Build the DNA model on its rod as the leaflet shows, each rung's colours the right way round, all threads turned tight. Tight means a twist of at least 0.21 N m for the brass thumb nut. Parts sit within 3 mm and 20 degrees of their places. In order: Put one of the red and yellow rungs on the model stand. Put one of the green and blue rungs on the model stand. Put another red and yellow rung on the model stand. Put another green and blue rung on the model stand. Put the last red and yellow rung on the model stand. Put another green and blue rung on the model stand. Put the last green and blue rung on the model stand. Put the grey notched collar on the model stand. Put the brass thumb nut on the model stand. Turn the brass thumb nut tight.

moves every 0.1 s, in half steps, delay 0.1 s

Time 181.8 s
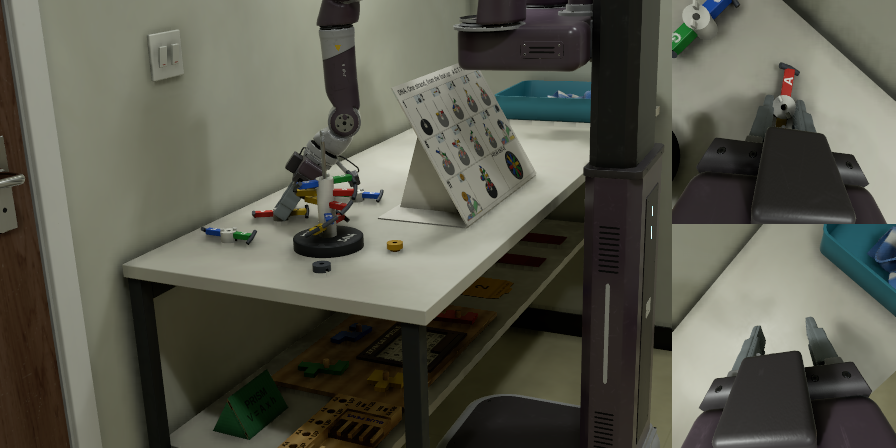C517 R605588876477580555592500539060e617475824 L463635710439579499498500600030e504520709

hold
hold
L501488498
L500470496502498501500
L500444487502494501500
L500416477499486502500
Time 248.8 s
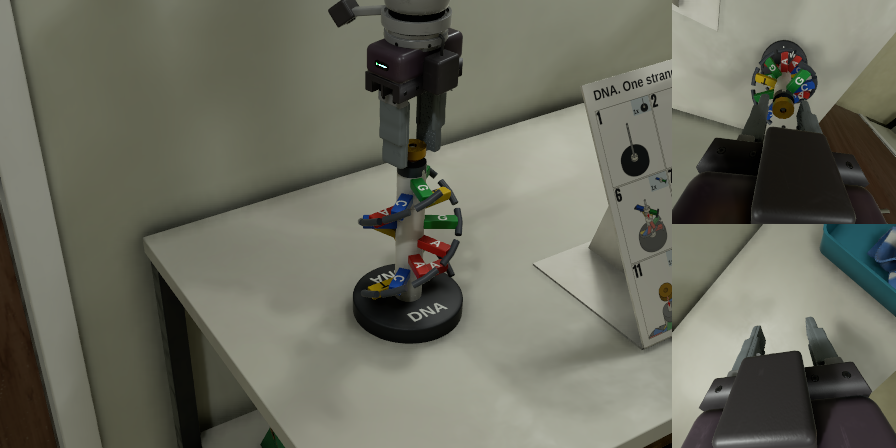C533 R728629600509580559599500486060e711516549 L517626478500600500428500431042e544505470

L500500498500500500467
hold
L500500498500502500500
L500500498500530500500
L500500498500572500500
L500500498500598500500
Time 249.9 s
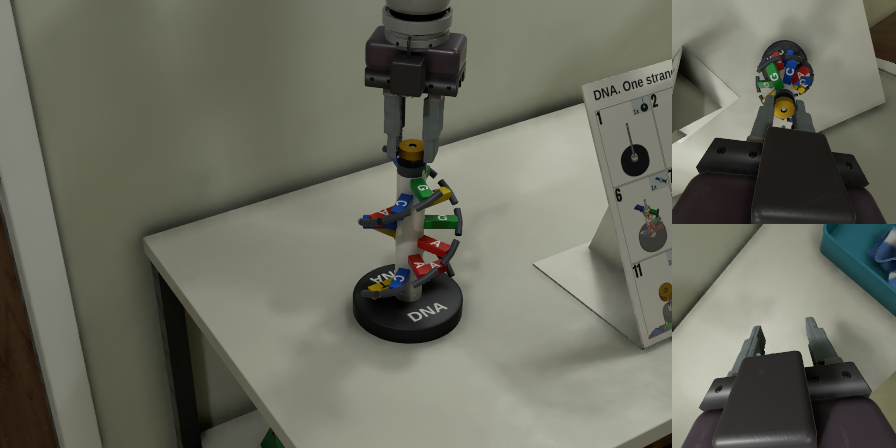C533 R728629600509580559599500486060e711516549 L517626478500600500409500542029e544505470

L498500498500542500500
L498500498500536500500
L498500498500536500500
L498500498500536500500
L498500498500554500500
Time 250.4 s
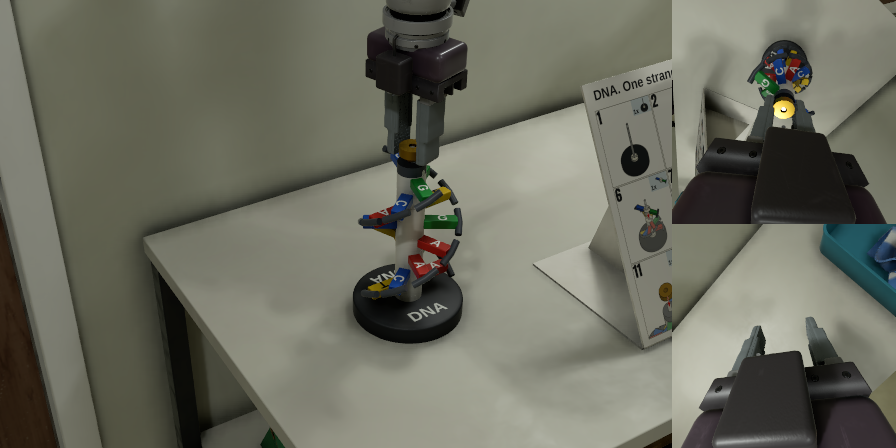C533 R728629600509580559599500486060e711516549 L517626478500600500428500570029e544505470

L498500498500582500500
L498500498500602500500
L498500498500608500500
L498500498500608500500
L498500498500610500500
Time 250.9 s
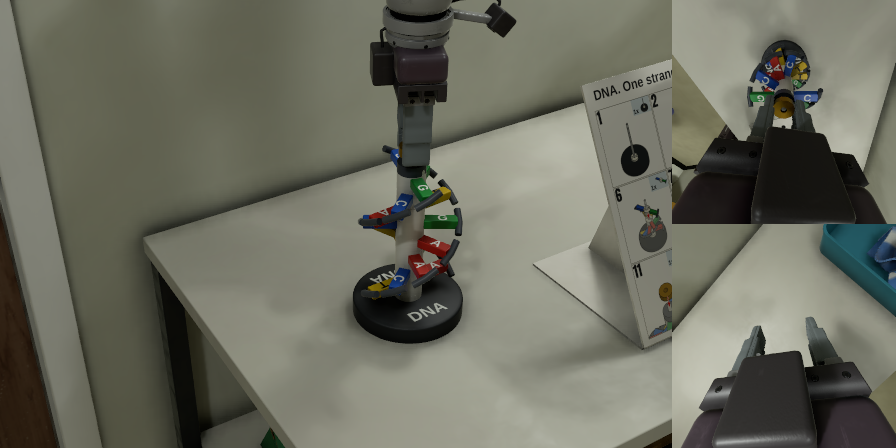C533 R728629600509580559599500486060e711516549 L517626478500600500512500599029e544505470

L498500498500608500500
L498500498500608500500
L498500500500610500500
L498500500500608500500
L498500500500608500500
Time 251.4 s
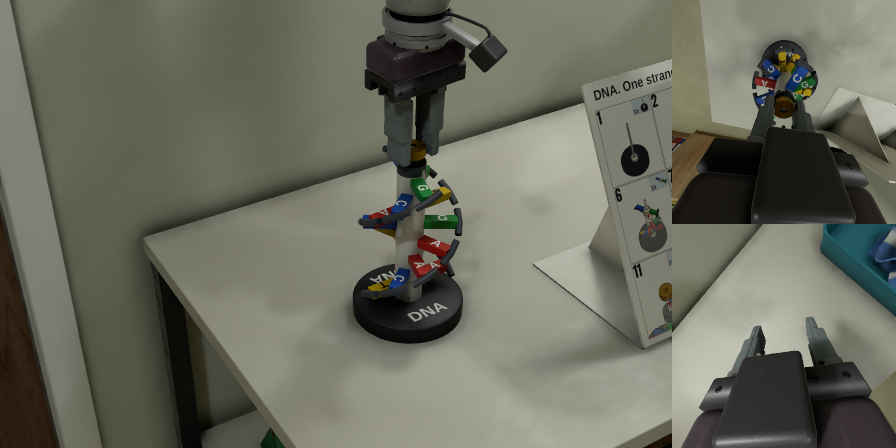C533 R728629600509580559599500486060e711516549 L517626478500600500591500542029e544505470

L498500500500608500500
L498500500500608500500
L498500500500608500500
L498500500500590500500
L500500500500562500500
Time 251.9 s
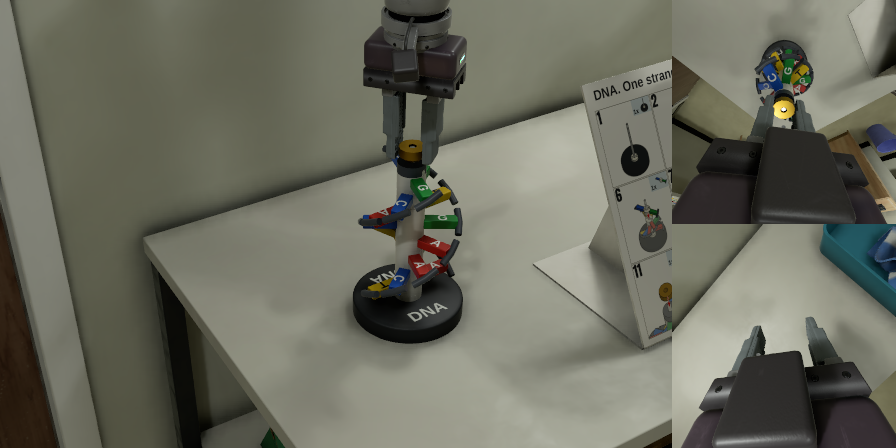C533 R728629600509580559599500486060e711516549 L517626478500600500590500457029e544505470

L500500500500542500500
Re500500498 L500500500500536500500e493498503
L500500500500536500500
L500500500500536500500
L500500500500554500500
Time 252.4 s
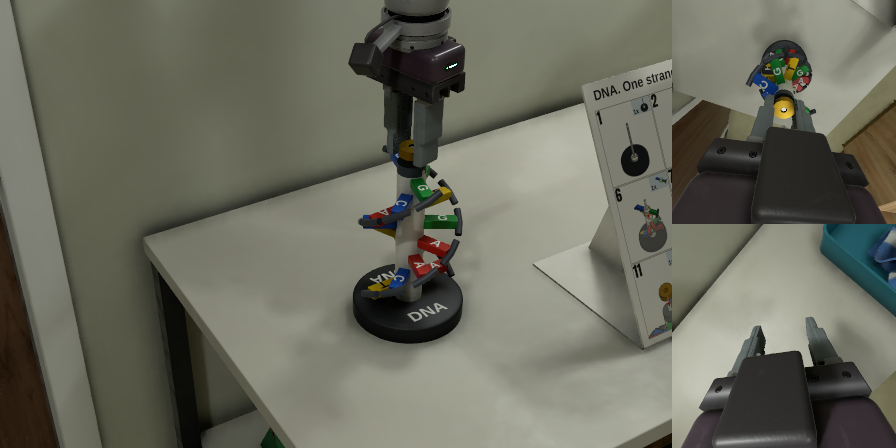C533 R728629600509580559599500486060e711516549 L517626478500600500564500423029e543505470

L500500500500582500500
L500500500500574500500
L500500500500536500500
hold
hold
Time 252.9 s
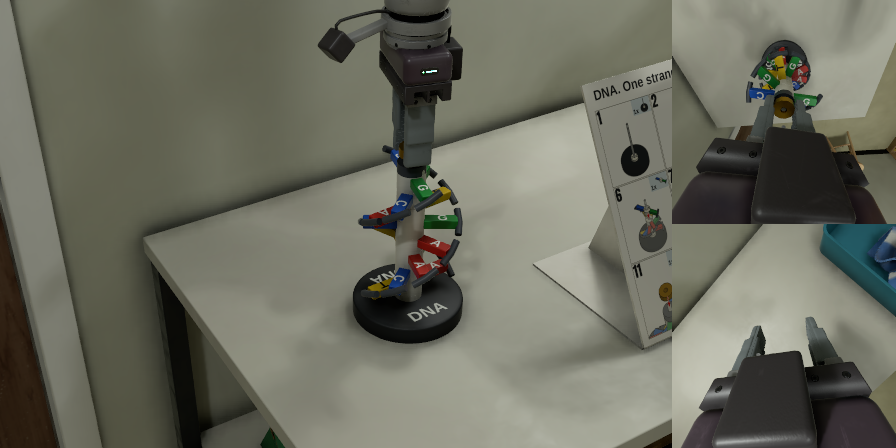C533 R728629600509580559599500486060e711516549 L517626478500600500524500403029e543505470

L500500500500500500514
hold
hold
hold
L502498498500490500500
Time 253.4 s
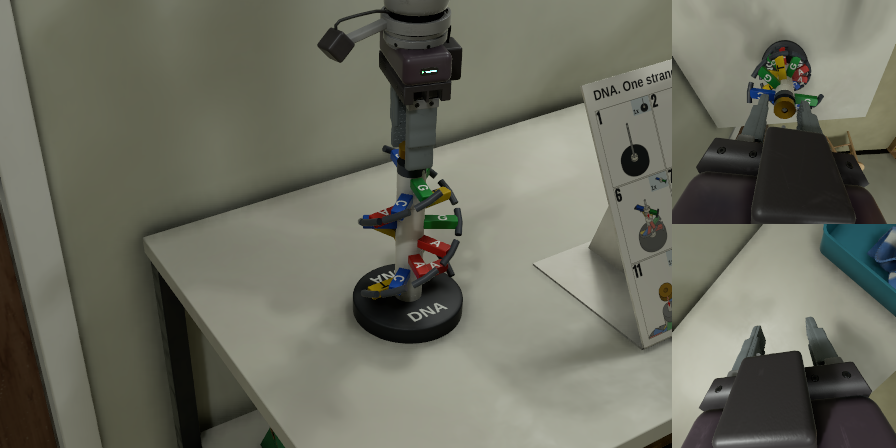C533 R728629600509580559599500486060e711516549 L517626478500600500523500403043e543505471

L502498498500452500500
L500500498500412500500
L500500498500394500500
L500500498500392500500
L500498498500392500500
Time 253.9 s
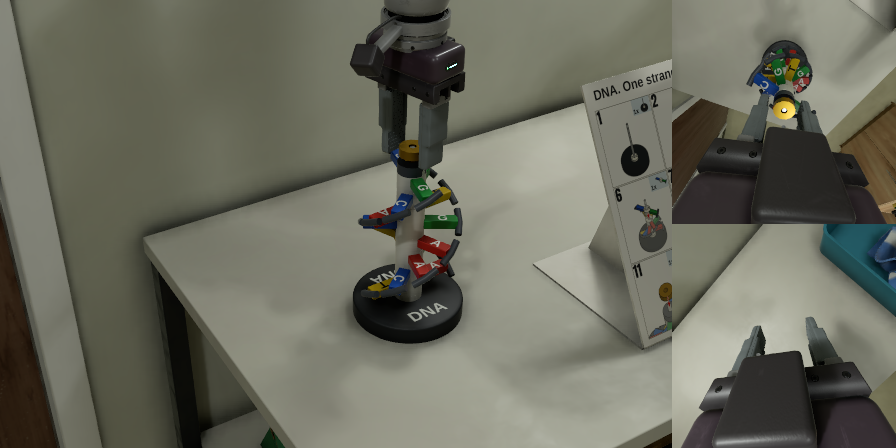C533 R728629600509580559599500486060e711516549 L517626478500600500583500444043e543505470

L500498498500392500500
L500498498500392500500
L500500500500392500500
L502500500500392500500
L502500498500392500500
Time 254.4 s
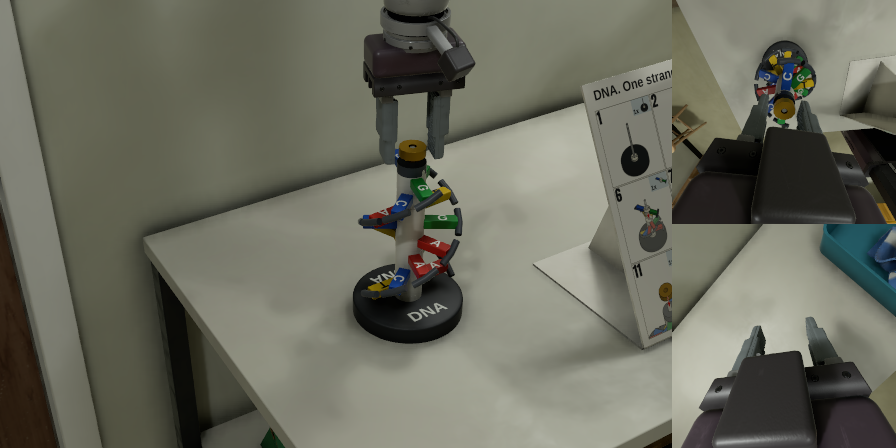C533 R728629600509580559599500486060e711516549 L517626478500600500592500540043e543505470

L500498498500392500500
L500498498500392500500
L500498498500392500500
L500500498500392500500
L500500500500392500500
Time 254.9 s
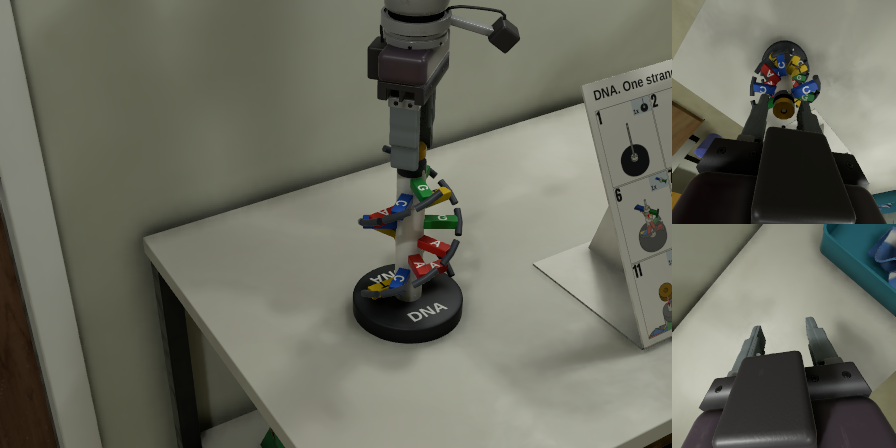C533 R728629600509580559599500486060e711516549 L517626478500600500525500597043e543505470

L500498500500392500500
L500498498500390500500
L500498498500392500500
L500500498500392500500
L500500500500392502500
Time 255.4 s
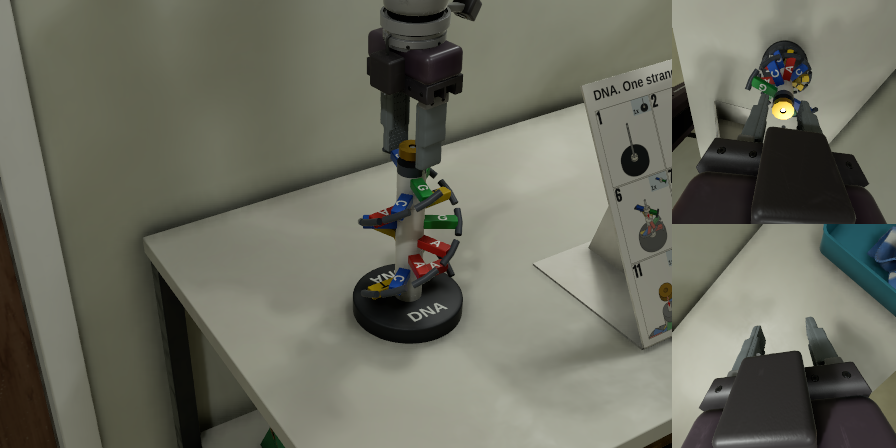C533 R728629600509580559599500486060e711516549 L517626478500600500424501566043e543505470

L500500500500392502500
L502498498500392500500
L502498498500392500500
L500498498500390500500
L500500498500390500500
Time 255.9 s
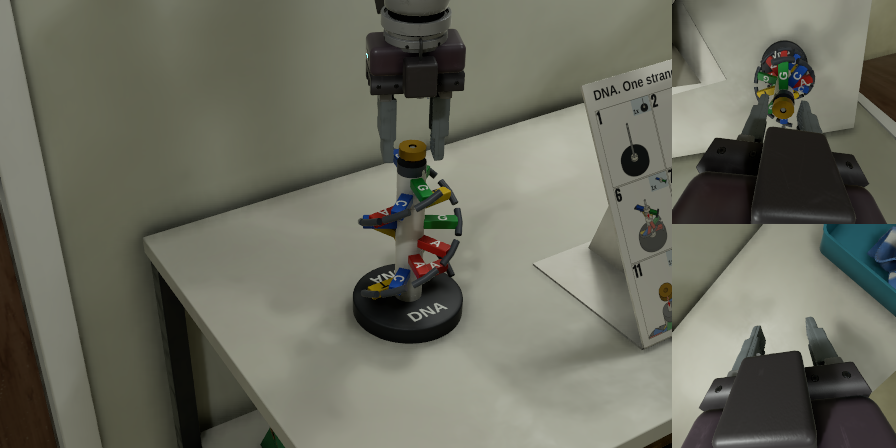C533 R728629600509580559599500486060e711516549 L517626478500600500402500481043e544505470

L500500498500402500500
L500500500500442500500
hold
L500498498500498500500
L500498498500500500460
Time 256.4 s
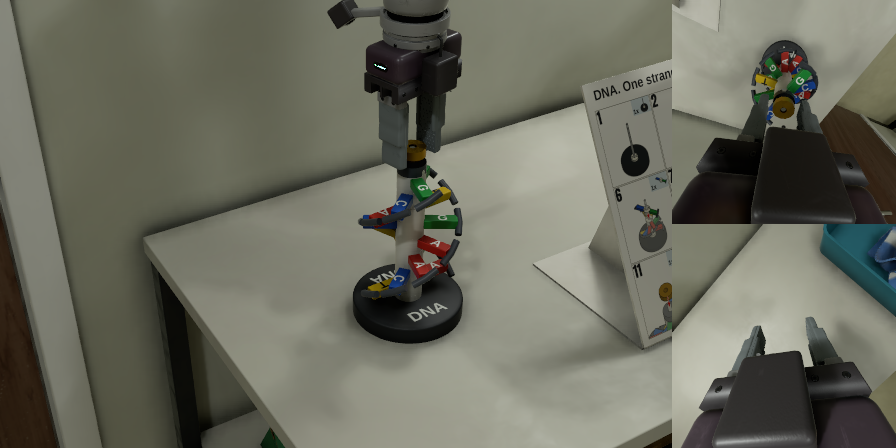C533 R728629600509580559599500486060e711516549 L517626478500600500427500431043e543505470

L502498498500500502460
L500500498500500502471
hold
L500500498500510500500
L500500498500550500500
